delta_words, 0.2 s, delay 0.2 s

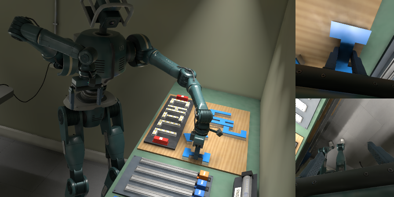R -174 689 1376, 0 100 0, -83 0 -56, 110. L 348 949 1486, 1 100 1, -27 1 -96, 31. Base. Camera 977, 5 42 91, 99 -12 0

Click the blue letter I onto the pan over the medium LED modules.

R right 0 L up 6 tipaway 0 close 13 B500500500
